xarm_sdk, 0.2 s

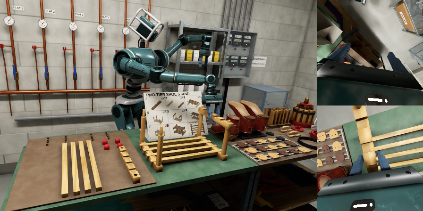R 697 -210 198, 34 -25 -91, -59 -81 0, 42. L 390 334 417, 0 0 -100, 0 100 0, 110. Base. Camera 1024 -1352 578, -50 82 -28, 84 53 7
right.set_servo_cartesian([697.1, -209.9, 197.8, -180.0, -25.0, -36.0])
right.set_gripper_position(321)
left.set_servo_cartesian([389.9, 334.5, 417.2, 180.0, 0.0, -179.9])
left.set_gripper_position(850)
base.move(0.0, 0.0, 0.0)

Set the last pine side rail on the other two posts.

right.set_servo_cartesian([697.1, -209.9, 214.8, -179.9, -25.0, -35.9])
left.set_servo_cartesian([389.9, 334.4, 417.1, 180.0, 0.1, -179.9])
base.move(0.1, 0.1, 0.0)
